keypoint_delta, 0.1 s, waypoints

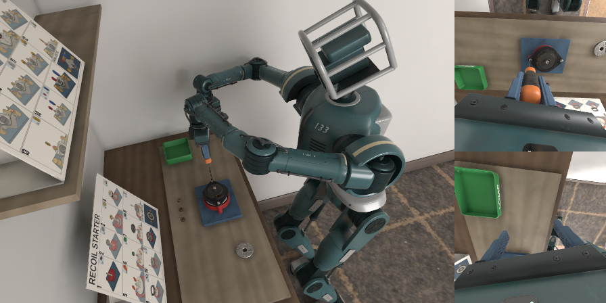R -163 869 1147, -1 100 0, 84 0 55, 92. L -153 796 892, 2 100 1, 5 1 -100, 29. Base. Camera 1030, -6 67 74, 100 10 0

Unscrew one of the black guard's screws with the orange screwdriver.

R500500501499501499500501498 L500503498502500533498500475 B500500500
